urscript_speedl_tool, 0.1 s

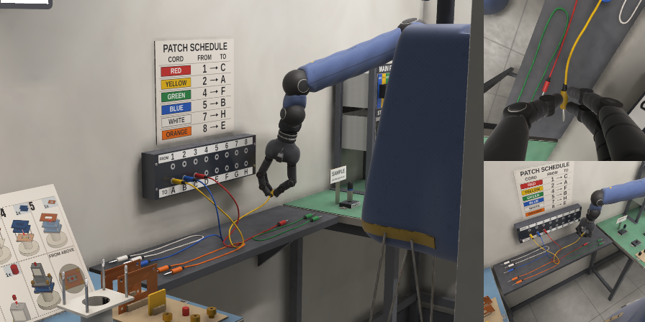R 102 538 2397, -22 95 20, -94 -26 22, 4, tips 0 -14 176, 15 13 178, -15 13 178. Base. Camera 1481, 0 18 98, 100 0 0

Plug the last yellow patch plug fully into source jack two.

speedl(in_tool([0.131, 0.111, -0.092, -0.40, -0.15, -0.58]), a=5)
rq_move(255)
set_thumb([0.000, 0.000, 0.000])
set_index([0.000, 0.000, 0.000])
set_middle([0.000, 0.000, 0.000])
set_base([0.000, 0.000, -0.01])
